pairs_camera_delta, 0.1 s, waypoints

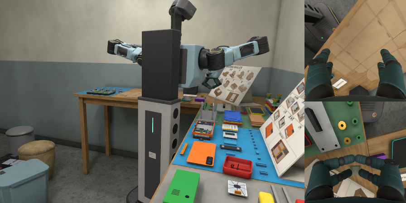R 408 -81 1434, -1 98 22, -83 -13 55, 0, tips 19 -7 109, 19 7 108, -19 15 109, -19 -15 109. L -9 -189 1664, -1 98 21, -42 -19 89, 112, tips 19 66 131, 19 -66 131, -19 -66 131, -19 66 131. Base. Camera 321, 1 -98 -21

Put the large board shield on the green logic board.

R: position x=-17 y=-39 z=-11 rotation rx=-0.6 ry=+1.0 rz=+0.1 grip=+1 thumb thumb_x=+0 thumb_y=+1 thumb_z=-1 index index_x=+0 index_y=-2 index_z=-1 middle middle_x=+0 middle_y=-3 middle_z=-2 ring ring_x=+0 ring_y=+3 ring_z=-2 | L: position x=+0 y=+0 z=+0 rotation rx=+0.4 ry=+0.3 rz=-0.2 index index_x=+0 index_y=+0 index_z=+0 middle middle_x=+0 middle_y=+0 middle_z=+0 ring ring_x=+0 ring_y=+0 ring_z=+0 | base forward=+0 left=+0 turn_left=+0.1
